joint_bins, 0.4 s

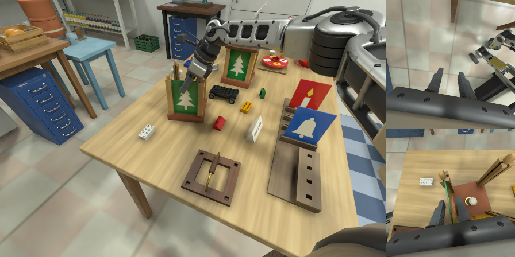R joints 96 31 -109 55 -54 58 -48, 636 -183 934, 24 44 -86, 87 -49 0, 26. L joints 108 77 -96 114 -82 98 -14, 369 351 1002, 0 0 -100, -78 -63 0, 36. Torso joints 388. Base. Head -20 45. Camera 116 -28 1263, 67 -24 -71, -34 -94 0

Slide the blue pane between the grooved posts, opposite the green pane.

130 130 128 130 128 129 129 61 128 128 128 128 128 128 128 83 128 128 128 128 128 128
